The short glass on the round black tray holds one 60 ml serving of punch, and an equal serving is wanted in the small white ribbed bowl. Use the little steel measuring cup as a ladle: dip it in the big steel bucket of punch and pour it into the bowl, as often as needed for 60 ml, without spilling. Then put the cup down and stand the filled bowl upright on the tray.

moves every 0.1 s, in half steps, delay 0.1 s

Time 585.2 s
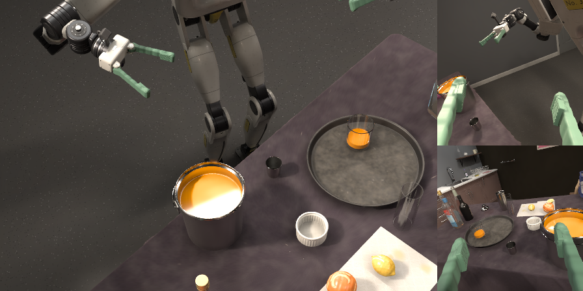C551 R438811562588522457455506411124e341840645 L567803622404519478488543589124e645801718

hold
R500506500 L500504500
R500516500e499510502 L500516500e501518498
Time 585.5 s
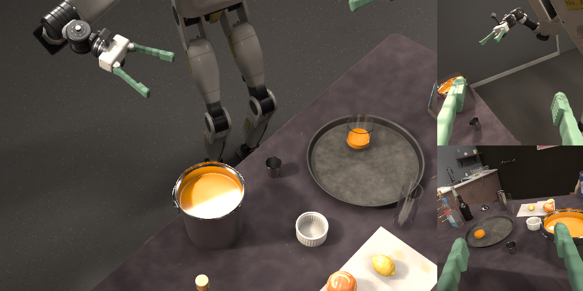C551 R438811562588522457455506411124e341840645 L567803622404519478488543589124e645801718

R500528500502500501500e496520502 L501528498502500501500e502534497
R500538500e496530502 L500540500e504546495
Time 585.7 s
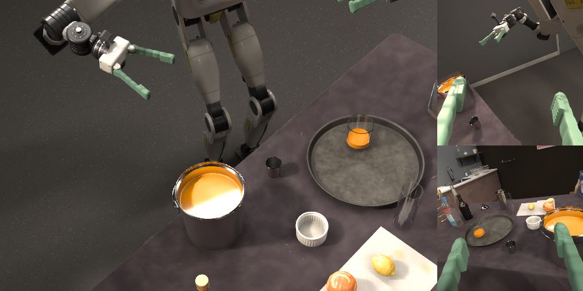C551 R438813562588523458455506411124e341841645 L567805622404519478488543589124e645802718

R501544498e498538506 L500544500e504548498
R500552500e501544508 L500552500e503552500
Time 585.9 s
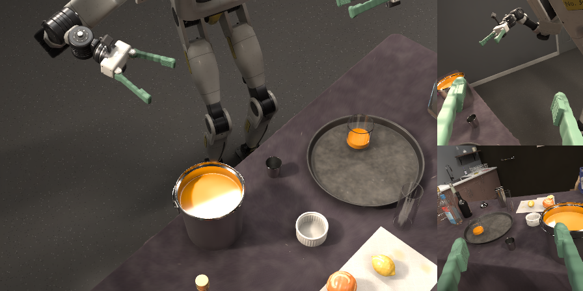C551 R438818562588523458455507411124e341844646 L567810622404518478488542590124e645807718

R500548500e501544508 L500548500e503550500
R500542500e501540506 L500542500e501548498
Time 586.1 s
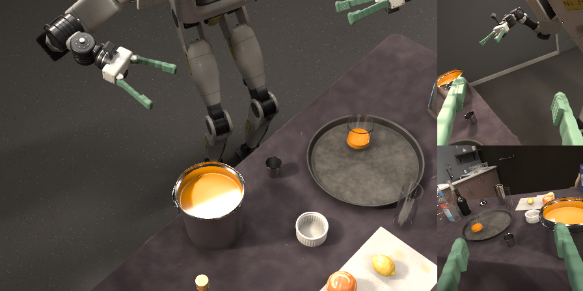C551 R438824562588523458455506411124e341848647 L567815622404518478488542590124e646812718

R500536500e499536502 L500536500e502542497
R500538500e500538503 L500538500e501542498
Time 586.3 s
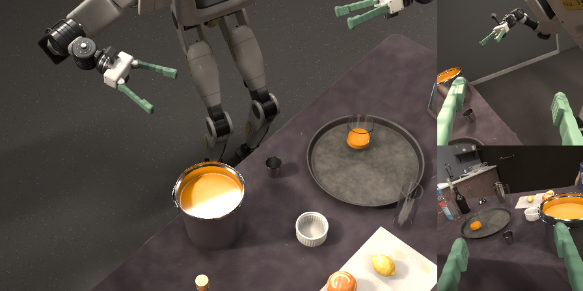C551 R438828562588523458455506411124e341853647 L567820622404518478488543590124e646817718

R500538500e500536503 L500538500e503542500
R500538500e500538503 L500540500e501542498
